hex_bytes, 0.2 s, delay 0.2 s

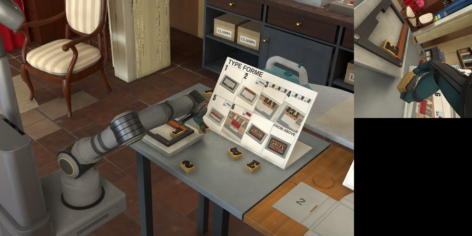R 94 956 1451, 35 93 8, -20 -1 98, 45, tips 13 10 104, 18 68 105, 3 68 105. Base. Camera 1044, 0 53 84, 100 0 0

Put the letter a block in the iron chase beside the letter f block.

9828667959237FFA859F6800800800800800800800800800800800800
